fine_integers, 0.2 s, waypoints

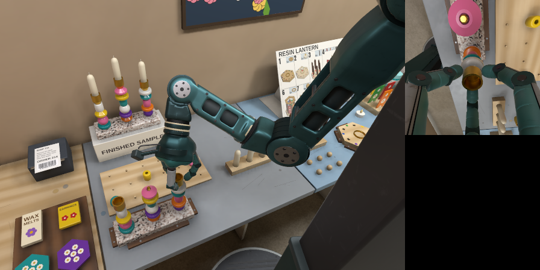R 149 334 171, 0 0 -100, 96 -27 0, 33, tips 0 -25 153, 21 12 153, -21 12 153. Base. Camera -283 315 730, 73 -7 -68, -7 -100 3
14944,33433,17128,25012,18953,53,3299,0,-2505,15272,2145,1239,15252,-2127,1228,15281,0,0,0

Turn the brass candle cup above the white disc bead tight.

14948,33454,17126,25093,18841,53,3159,0,-2208,15271,1963,1070,15250,-1895,1081,15286,0,-4,1
